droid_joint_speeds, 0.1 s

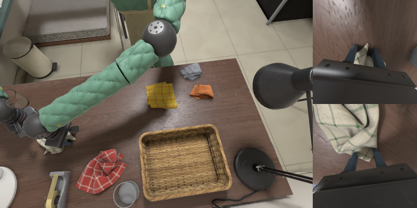R joints 89 68 -108 97 -93 71 -15, 747 -531 14, 0 0 -100, 71 -71 0, 45. L joints 83 -16 -103 50 92 -77 -38, 817 -373 15, -1 0 -100, 97 -24 -1, 43. Torso joints 589. Base. Camera 997 16 740, -40 2 -92, 9 100 -1

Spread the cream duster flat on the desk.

[-0.01, -0.01, 0.00, -0.01, 0.00, 0.00, -0.01, 0.62, 0.00, 0.00, 0.00, -0.01, 0.00, 0.00, -0.01, 0.61, 0.002, 0.000, 0.000, 0.00]
